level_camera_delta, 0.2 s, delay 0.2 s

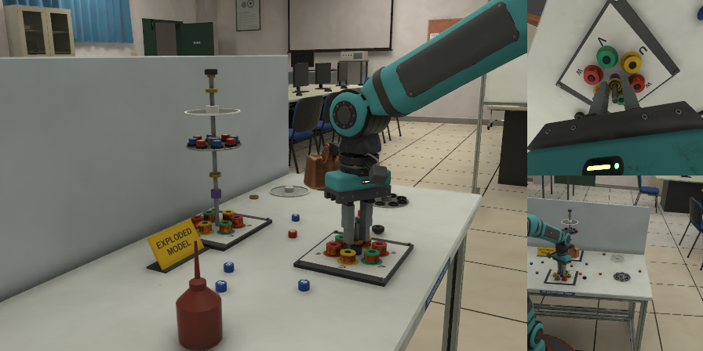R 163 316 835, 0 100 0, -91 0 -41, 24. Camera 358, 0 23 97, 100 2 0

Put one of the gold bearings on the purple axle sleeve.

R500508500500500500494
